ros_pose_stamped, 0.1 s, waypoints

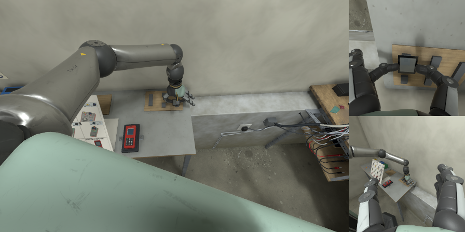R 400 -292 553, 42 90 -15, 91 -42 2, 126, tips 0 -75 145, 23 74 147, 0 74 147, -23 74 147. L 597 174 34, 1 -3 -100, -34 94 -3, 32, tips 0 26 129, 23 -95 136, 0 -23 130, -23 -95 136. Base. Head 19 60. Camera 118 19 753, 47 16 -87, 32 -95 0
right_pose: {position: {x: 0.4002, y: -0.2923, z: 0.5529}, orientation: {x: -0.636, y: -0.413, z: -0.552, w: 0.346}}
right_gripper: {position: 0.1261}
right_thumb: {thumb_x: 0.0000, thumb_y: -0.0753, thumb_z: 0.1451}
right_index: {index_x: 0.0230, index_y: 0.0736, index_z: 0.1467}
right_middle: {middle_x: 0.0000, middle_y: 0.0736, middle_z: 0.1467}
right_ring: {ring_x: -0.0230, ring_y: 0.0736, ring_z: 0.1467}
left_pose: {position: {x: 0.5968, y: 0.1739, z: 0.0343}, orientation: {x: -0.175, y: 0.984, z: -0.013, w: 0.002}}
left_gripper: {position: 0.0317}
left_thumb: {thumb_x: 0.0000, thumb_y: 0.0264, thumb_z: 0.1287}
left_index: {index_x: 0.0230, index_y: -0.0947, index_z: 0.1357}
left_middle: {middle_x: 0.0000, middle_y: -0.0230, middle_z: 0.1301}
left_ring: {ring_x: -0.0230, ring_y: -0.0947, ring_z: 0.1357}
base: {forward: 0.0000, left: 0.0000, turn_left: 0.000}
head: {pan: 0.330, tilt: 1.046}

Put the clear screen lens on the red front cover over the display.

right_pose: {position: {x: 0.4003, y: -0.2923, z: 0.5529}, orientation: {x: -0.636, y: -0.414, z: -0.552, w: 0.346}}
left_pose: {position: {x: 0.5530, y: 0.2045, z: 0.0468}, orientation: {x: -0.179, y: 0.984, z: -0.010, w: 0.000}}
left_gripper: {position: 0.0280}
left_thumb: {thumb_x: 0.0000, thumb_y: 0.0250, thumb_z: 0.1278}
left_index: {index_x: 0.0230, index_y: -0.0937, index_z: 0.1357}
left_middle: {middle_x: 0.0000, middle_y: -0.0205, middle_z: 0.1293}
left_ring: {ring_x: -0.0230, ring_y: -0.0937, ring_z: 0.1357}
base: {forward: -0.0001, left: 0.0007, turn_left: 0.000}
head: {pan: 0.315, tilt: 1.032}
